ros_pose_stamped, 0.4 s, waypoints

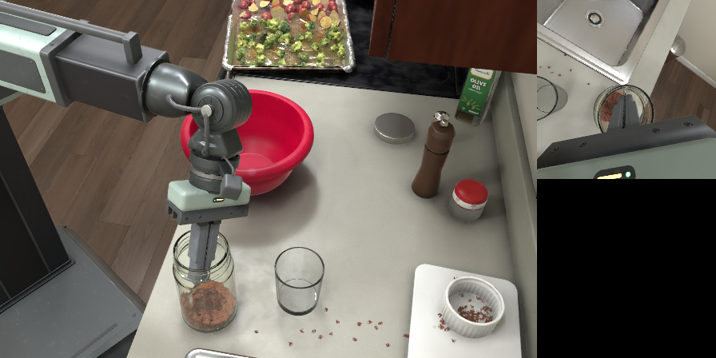R 693 116 130, 19 -42 -89, -25 -89 38, 1. Camera 1102 -145 821, -49 49 -72, 71 70 0
pose: {position: {x: 0.6932, y: 0.1162, z: 0.1297}, orientation: {x: 0.965, y: -0.103, z: 0.119, w: 0.207}}
gripper: {position: 0.0014}

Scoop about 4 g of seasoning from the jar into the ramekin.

pose: {position: {x: 0.6979, y: 0.1276, z: 0.1479}, orientation: {x: 0.949, y: -0.088, z: 0.120, w: 0.277}}
gripper: {position: 0.0000}
